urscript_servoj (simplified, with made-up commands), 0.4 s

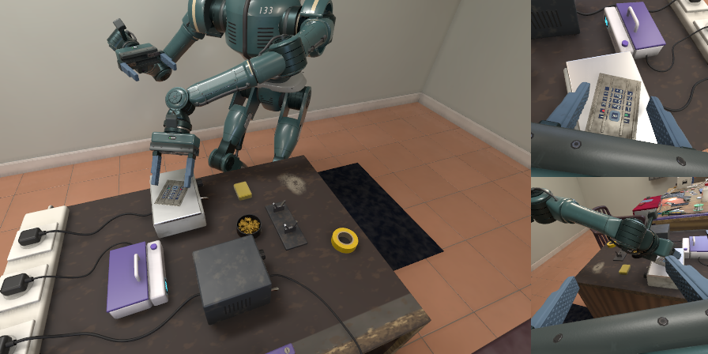R joints 21 40 -3 118 -78 63 -38, 451 -145 265, 34 92 -17, 94 -35 0, 110. L joints 91 4 -113 61 -129 65 93, 688 65 104, 71 25 -66, 31 -95 -2, 73. Torso joints 244. Camera 1046 478 574, -68 -30 -67, -42 91 2
right: servoj([0.3692, 0.6971, -0.0557, 2.0567, -1.3564, 1.1081, -0.6570])
right: rq_move(0)
left: servoj([1.5949, 0.0726, -1.9799, 1.0702, -2.2595, 1.1422, 1.6296])
left: rq_move(86)
set_torso([0.244])

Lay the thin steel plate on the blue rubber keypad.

right: servoj([0.3597, 0.6945, -0.0550, 2.0547, -1.3567, 1.1066, -0.6676])
left: servoj([1.7392, 0.1312, -1.9455, 1.3153, -2.1944, 1.2910, 1.6889])
set_torso([0.247])
